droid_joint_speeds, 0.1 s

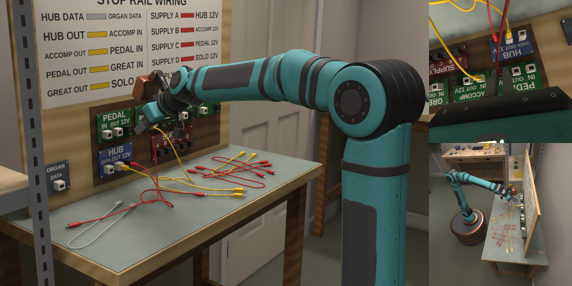R joints 24 -1 101 26 32 -34, 770 -258 1040, 78 -9 -62, 12 99 0, 10. Base. Camera -80 788 1374, 49 -83 -27, -86 -51 1

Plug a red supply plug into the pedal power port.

[-0.01, 0.05, -0.05, -0.01, 0.00, 0.01, 1.00, 0.000, 0.000, 0.00]
